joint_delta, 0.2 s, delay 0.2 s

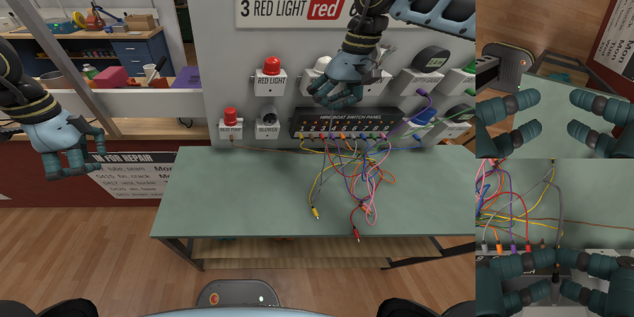R joints 135 38 -121 78 -57 96 121, 516 -241 274, 1 1 -100, -3 100 1, 0, tips 19 -5 109, 19 7 108, -19 12 108, -19 -11 108. L joints 122 80 -95 120 -71 110 59, 363 327 221, 0 0 -100, 96 27 0, 25, tips 19 21 109, 19 -21 109, -19 -21 109, -19 21 109. Torso joints 644. Base. Head 0 48. Camera 133 1 502, 67 0 -75, 0 -100 0

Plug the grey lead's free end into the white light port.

R489486499478495494500500t500507495i500489491m500489492r500511492 L500500500500500500500501t500501500i500500500m500500500r500501500 B500500500 E500500
